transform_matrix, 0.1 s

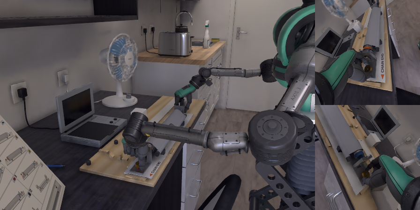R 509 -223 42, 7 3 -100, 82 56 8, 10, tips 14 29 124, 16 65 125, 7 44 65, -10 41 57, -21 41 52. L 502 302 41, 3 -9 -100, -46 88 -9, 8, tips 17 -33 124, 15 -68 125, 6 -44 65, -10 -40 58, -21 -41 53. Base. Camera 183 1004 511, 33 -89 -33, -94 -35 0
right matrix: -0.561 0.825 0.073 0.509 0.828 0.560 0.034 -0.223 -0.013 0.080 -0.997 0.042; gripper: 0.010; thumb: 0.014 0.029 0.124; index: 0.016 0.065 0.125; middle: 0.007 0.044 0.065; ring: -0.010 0.041 0.057; little: -0.021 0.041 0.052
left matrix: -0.885 -0.465 0.026 0.502 -0.465 0.881 -0.090 0.302 0.019 -0.091 -0.996 0.041; gripper: 0.008; thumb: 0.017 -0.033 0.124; index: 0.015 -0.068 0.125; middle: 0.006 -0.044 0.065; ring: -0.010 -0.040 0.058; little: -0.021 -0.041 0.053
base: 0.000 0.000 0.000

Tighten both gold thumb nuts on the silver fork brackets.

right matrix: -0.335 0.938 0.088 0.510 0.942 0.335 0.015 -0.222 -0.016 0.088 -0.996 0.042; gripper: 0.000; thumb: 0.016 0.042 0.120; index: 0.018 0.050 0.120; middle: 0.007 0.044 0.064; little: -0.021 0.041 0.051
left matrix: -0.987 -0.160 0.004 0.504 -0.160 0.981 -0.111 0.300 0.014 -0.110 -0.994 0.045; gripper: 0.000; thumb: 0.015 -0.047 0.120; index: 0.017 -0.056 0.122; middle: 0.006 -0.045 0.063; ring: -0.010 -0.041 0.058; little: -0.021 -0.042 0.052
